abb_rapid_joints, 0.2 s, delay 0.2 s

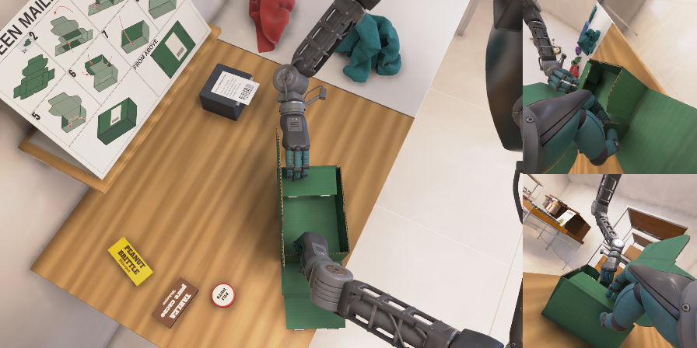R joints 40 24 -87 65 -35 47 62, 383 44 78, -11 54 -84, -19 81 55, 31, tips 16 26 123, 21 72 125, 4 74 125, -13 73 122. L joints -18 45 -22 100 73 -36 -101, 350 255 35, 43 4 -90, 1 100 4, 0, tips 22 -35 106, 20 -48 108, 7 -45 61, -10 -43 55. Torso joints 552. Base. Camera 346 551 1138, 11 -41 -91, -98 -18 -4
T_ROB_R: MoveAbsJ [40.4,23.8,-87.0,64.9,-34.7,47.0,62.3], vmax, fine, tool0;
T_ROB_R: g_MoveTo 31.3;
T_ROB_R: Set_thumb [15.7,26.3,123.2];
T_ROB_R: Set_index [21.3,71.8,125.1];
T_ROB_R: Set_middle [3.7,73.5,124.8];
T_ROB_R: Set_ring [-12.5,73.5,121.6];
T_ROB_L: MoveAbsJ [-18.0,44.8,-22.2,100.3,73.0,-35.9,-100.8], vmax, fine, tool0;
T_ROB_L: g_MoveTo 0.0;
T_ROB_L: Set_thumb [21.5,-34.7,106.0];
T_ROB_L: Set_index [19.6,-48.0,107.9];
T_ROB_L: Set_middle [6.5,-45.4,61.5];
T_ROB_L: Set_ring [-10.5,-43.0,55.4];
Set_torso [551.5];
Set_base [0.0,0.0,0.0];

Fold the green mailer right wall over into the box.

T_ROB_R: MoveAbsJ [52.3,23.1,-103.1,73.8,-46.9,30.3,83.4], vmax, fine, tool0;
T_ROB_R: g_MoveTo 26.8;
T_ROB_R: Set_thumb [15.6,26.5,123.2];
T_ROB_R: Set_index [20.9,66.7,124.6];
T_ROB_R: Set_middle [3.7,71.2,124.8];
T_ROB_R: Set_ring [-12.5,66.6,121.6];
T_ROB_L: MoveAbsJ [-17.6,44.5,-22.4,99.4,73.4,-36.0,-101.4], vmax, fine, tool0;
T_ROB_L: Set_thumb [22.9,-49.6,96.2];
T_ROB_L: Set_index [23.6,-33.1,96.6];
T_ROB_L: Set_middle [6.4,-45.0,63.2];
T_ROB_L: Set_ring [-10.5,-43.0,55.3];
Set_base [-0.1,0.1,0.0];
